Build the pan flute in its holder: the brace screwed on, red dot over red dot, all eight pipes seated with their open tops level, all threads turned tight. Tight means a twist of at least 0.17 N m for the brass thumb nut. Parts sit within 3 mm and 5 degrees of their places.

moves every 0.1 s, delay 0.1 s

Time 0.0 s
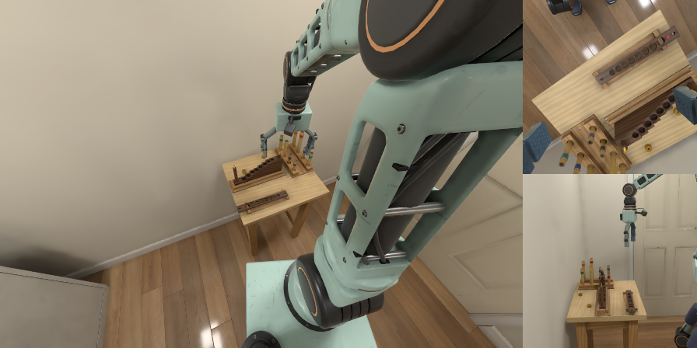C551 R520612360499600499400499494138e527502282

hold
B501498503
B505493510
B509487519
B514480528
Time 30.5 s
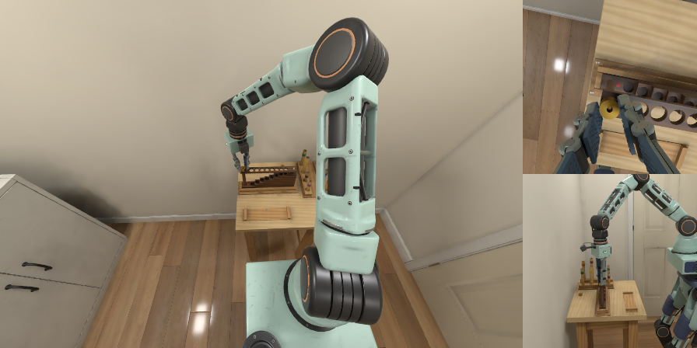C551 R478646375500600500587500549023e532528326

R500500500500525500500
R500500500500547500500
R500500500500556500500
R500500500500557501500
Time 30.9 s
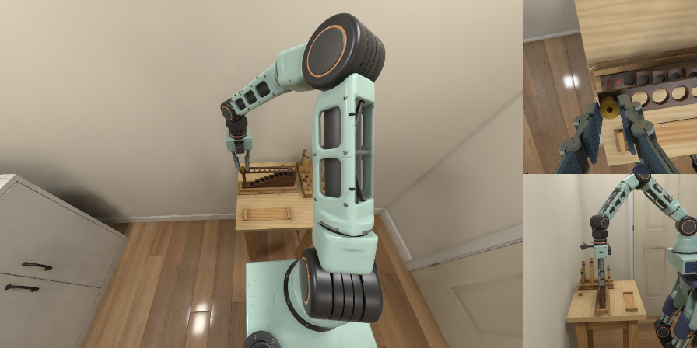C551 R478646375500600500600500493023e527525324

R500500500501558501500
R500500500501557500500
R501500500500558500500
R501500500500558501500
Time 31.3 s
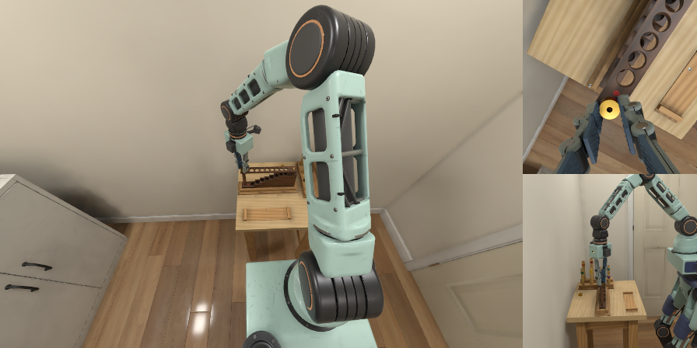C551 R478646375500600500558500418022e520522320

R501500500500558500500
R500500500500558500500
R500500500500558500500
R500500500501558501500
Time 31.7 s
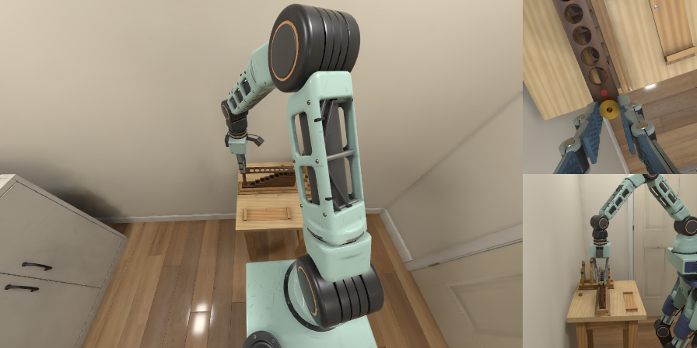C551 R478646375500600500474500403022e513521317

R500500500501558500500
R500500500500558500500
R500500500500557500500
R500500499501557501500
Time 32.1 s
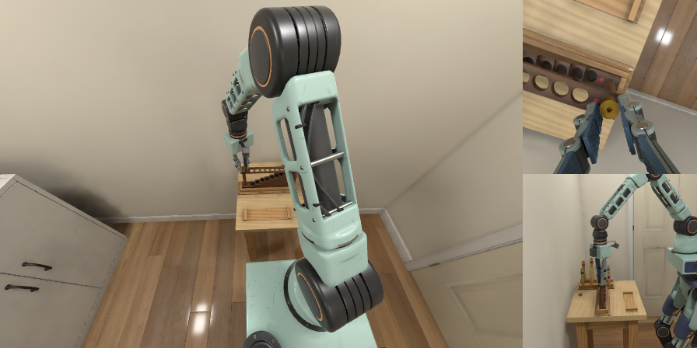C551 R478646375500600500409500458022e506521314

R500500499501559501500
R499500500500557501500
R499500500500558501500
R499500500500558501500
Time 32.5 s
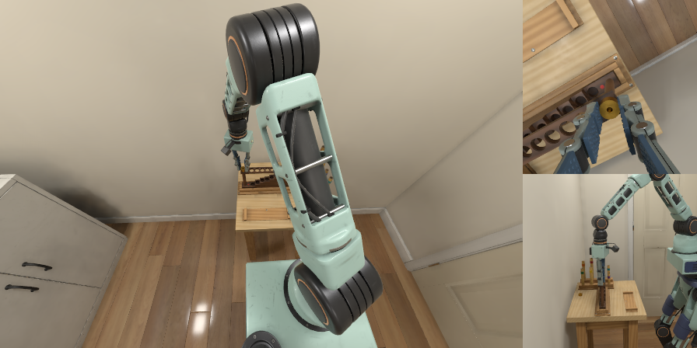C551 R478646375500600500410500543022e500521311

R499500499500558500500
R499500500501558500500
R500500500501558501490
R500500500501557501500
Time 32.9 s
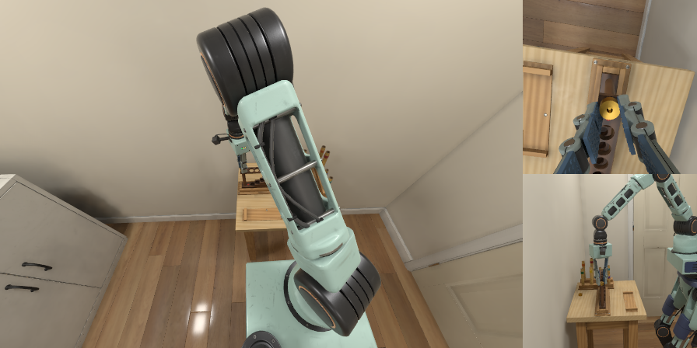C551 R478646375500600500476500597022e492522308

R500500500500558501500
R500500500501557500500
R500500500501558500500
R500500500501557500500
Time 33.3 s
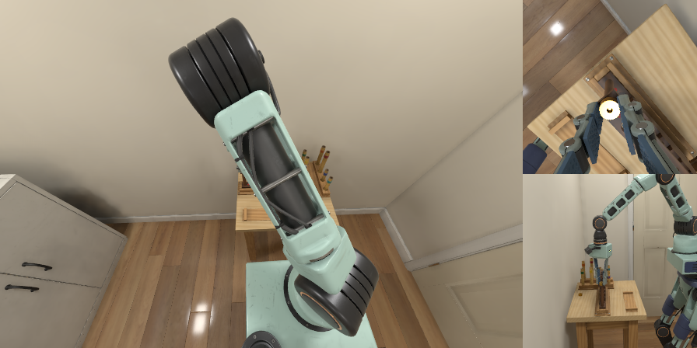C551 R478647375500600500560500580022e485525305

R500500500501548500500
R500500500501539500500
R500500500500523500500
hold
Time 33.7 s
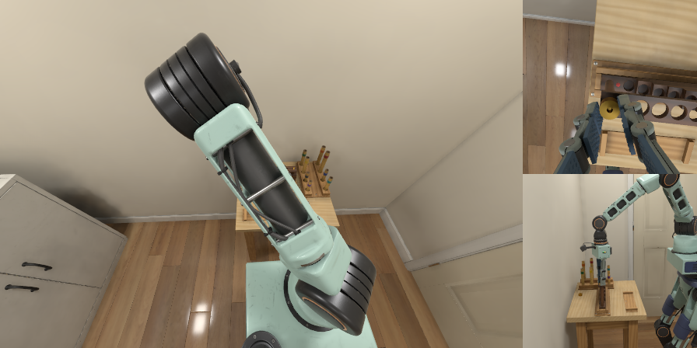C551 R478647375500600500594500535022e480527302

hold
hold
R500500500500500500511
hold
hold
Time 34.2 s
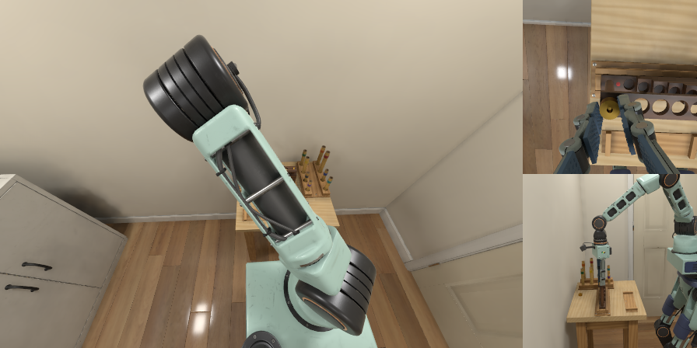C551 R478647375500600500594500534025e480527303

hold
R500500500500486500500
R500500500500463499500
R501500500500448499500
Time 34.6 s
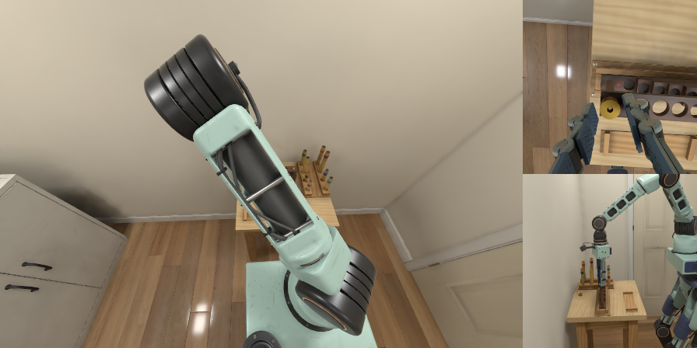C551 R478647375500600500587500549033e482526303

R500500500500443500500
R500500500500442500500
R500500500499443499500
R500500500499442499500
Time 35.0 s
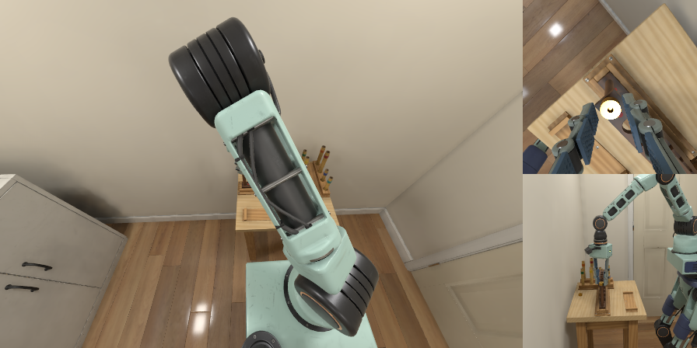C551 R478647375500600501520499598033e490523307

R500500500500442499500
R500499500500441500500
R500499500499443500500
R500500501499442499500e513498507
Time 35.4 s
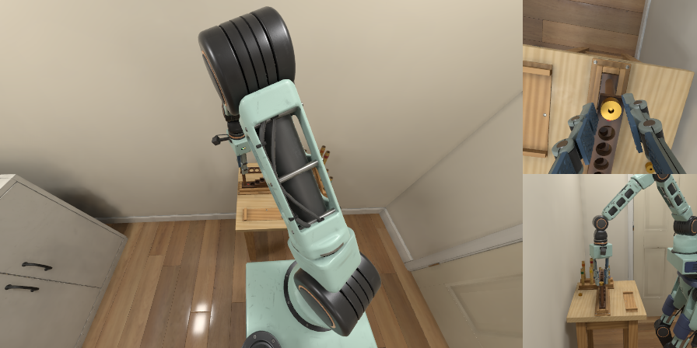C551 R478647375500600501437500578033e497521310

R500500500500442499500
R500500500500443499500
R501500500499443499500
R500500500499442500500
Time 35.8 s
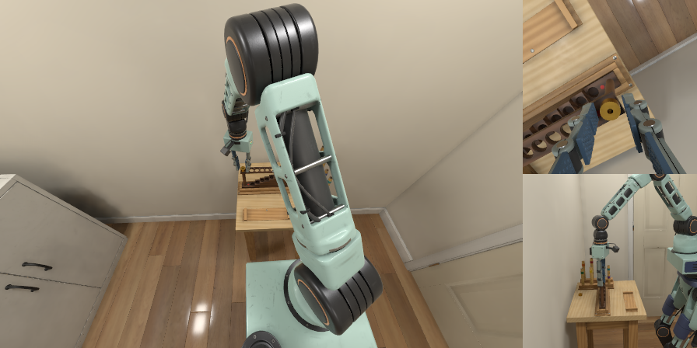C551 R478647375501600501400501502033e503521313

R500500500499441500500
R500500500500442499500
R500501500500442499500
R500501499499442499500
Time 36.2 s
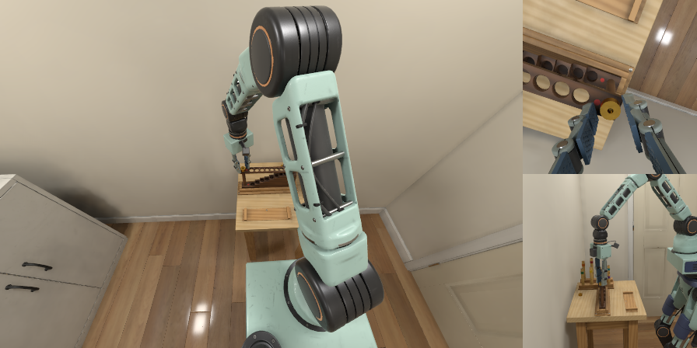C551 R478647375500600501436501423033e511521316

R500500500499443499500
R500500500500443500500
R500500500500442500500
R500500500500442499500
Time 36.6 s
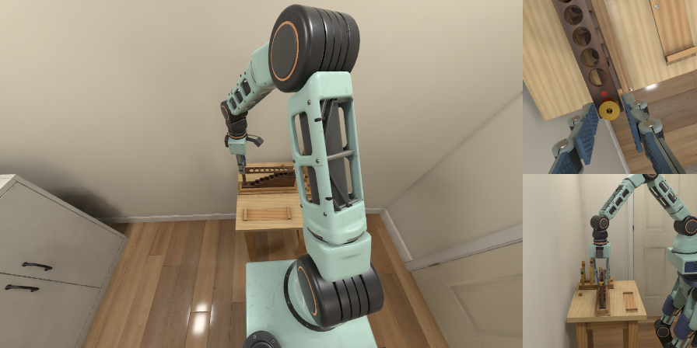C551 R478647375500600501518501402033e518522319

R500500500500442499500
R500500500499442499500
R500500500499443499500
R500500500500443500500
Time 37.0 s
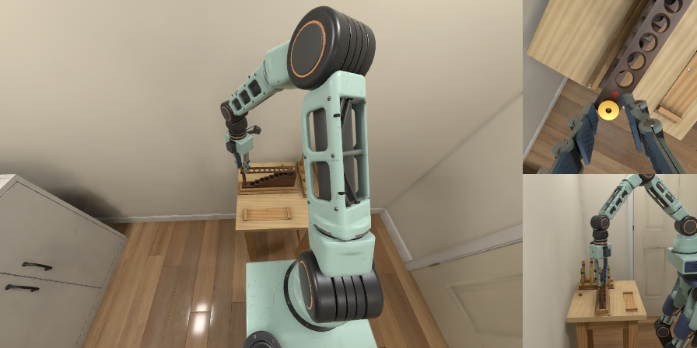C551 R478646375501600500587500451033e525524323

R500500500500442500500
R500500500500447500500
R500501500499455499500
R500500500499470499481
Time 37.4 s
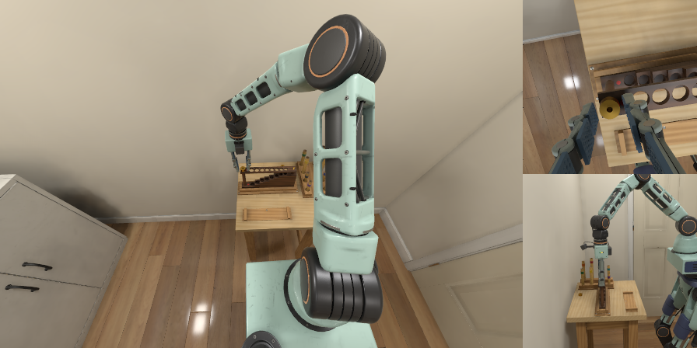C551 R478646375500600501595500531033e532528327

R500500500500486500500
hold
hold
R500500500
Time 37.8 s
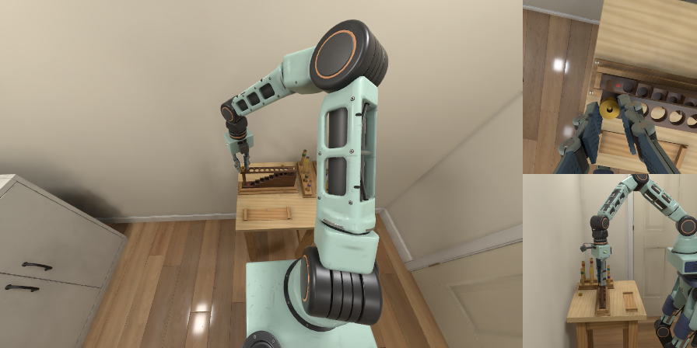C551 R478646375500600501587499549023e533528327

hold
R500500500500514500500
R500500500500537501500
R500500500500553501500
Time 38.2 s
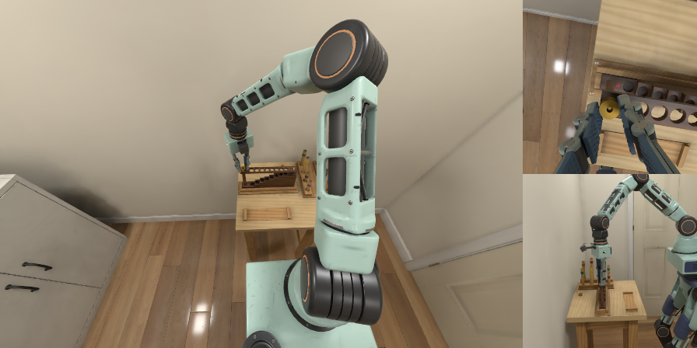C551 R478646375500600500594500534023e531527326

R500500500500557500500
R500500500500558500500
R500500500501557500500
R501500500501559500500
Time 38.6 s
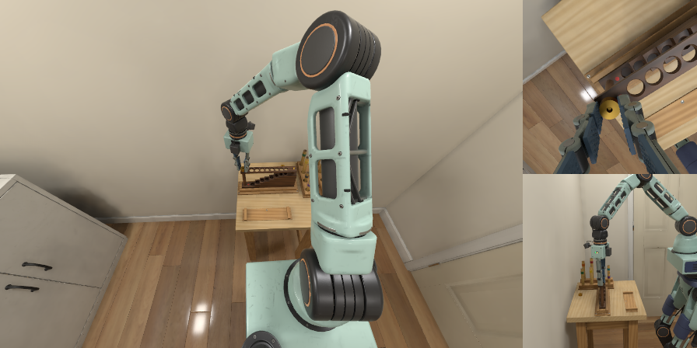C551 R477647375500600500587500451023e523524322

R501500500500558501500
R501500500500558501500
R501500500500558500500
R500500500501558500500
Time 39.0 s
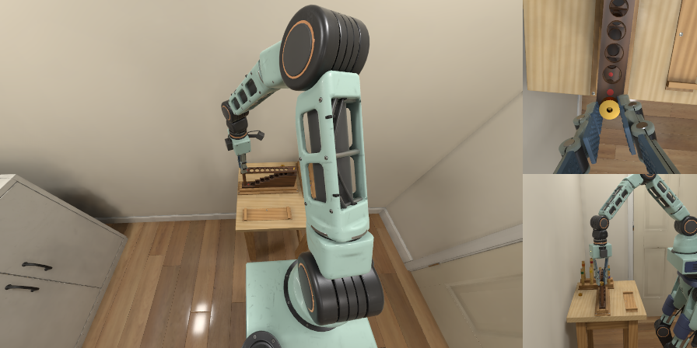C551 R478647375500600500517500402023e517522319

R500500500501557500500
R500500500500558500500
R500500500500559501500
R500500500501558500500
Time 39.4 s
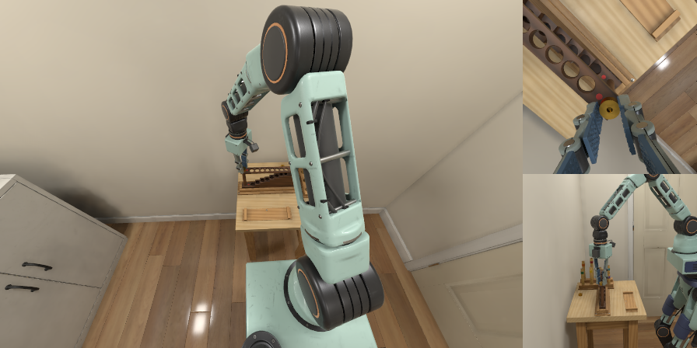C551 R478647375500600500435500424023e510521316

R500500500501557500500
R500500500500557500500
R499500500500558501500e480501491
R499500499501558501500
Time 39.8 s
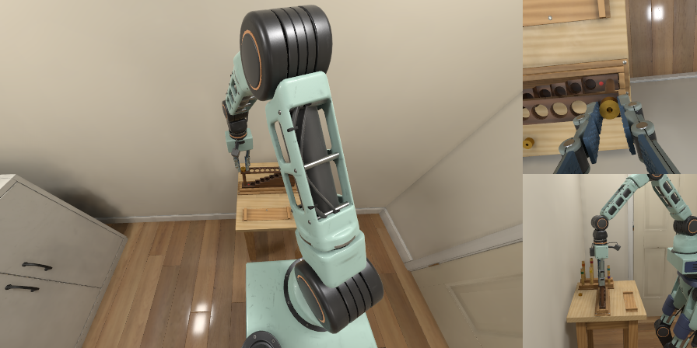C551 R478647375500600500400500502023e502521312

R499500499501557500500
R500500500500558500500
R499500500500559501500
R499500500501559501500
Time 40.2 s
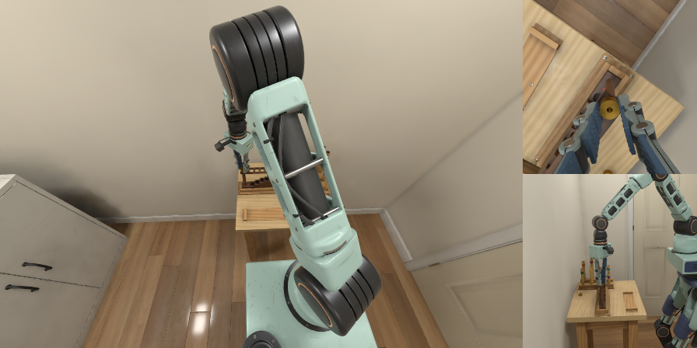C551 R478647375500600500437500578023e494522309

R500500500501558500500
R500500500501557500500
R499500500501558501500
R499500500501558501500
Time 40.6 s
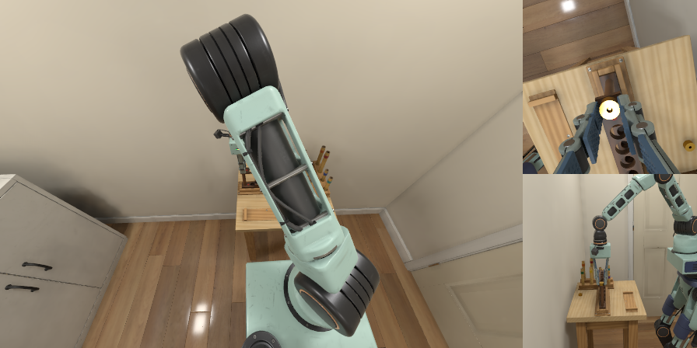C551 R478647375500600500520500598023e487524306

R499500500501557500500
R499500500501554500500
R500500500501546500500
R500500500500530500500
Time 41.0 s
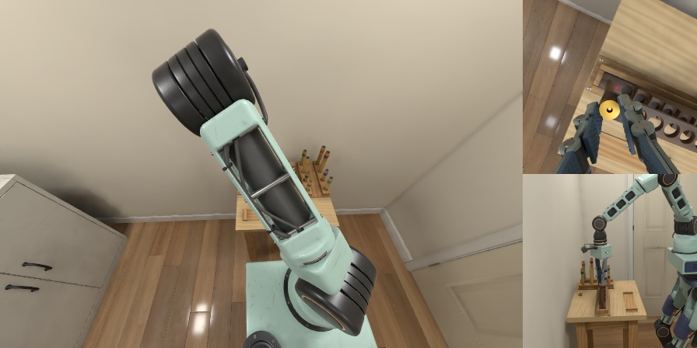C551 R478647375500600500586500552023e480527303

R500500500500513500500
hold
hold
R500500500500500500511
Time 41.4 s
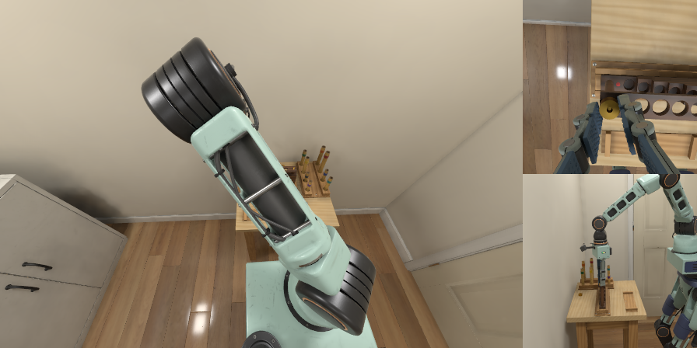C551 R478647375500600500594500535023e479528302

hold
hold
hold
R500500500500487500500
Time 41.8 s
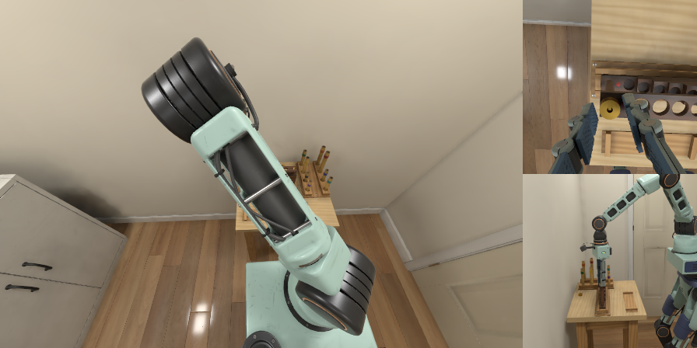C551 R478647375500600500594500534034e479528302

R500500500500464499500
R501500500500447499500
R501500500499442499500
R500499501499442500500
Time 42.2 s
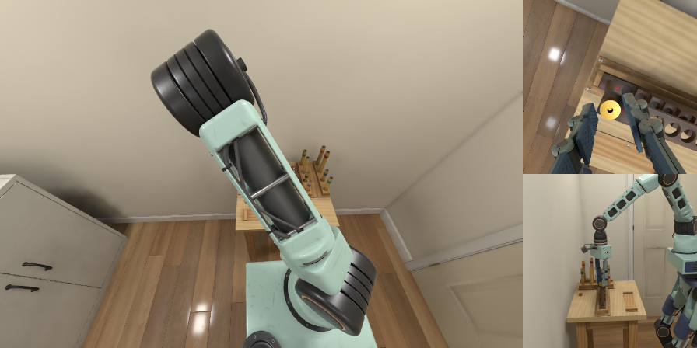C551 R478647375500600500560499580034e485525305

R500500500500442500500
R500500500500441500500
R500500500499442499500
R500499501500442499500
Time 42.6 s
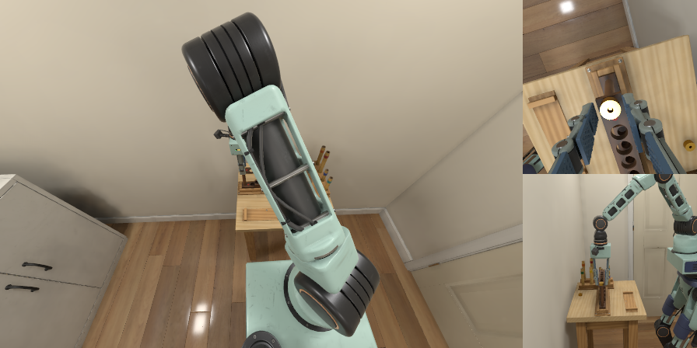C551 R478647375500600500476500597034e493522308

R500500500500443499500
R500500499499443499500
R500500500499443500500
R500500500499443500500
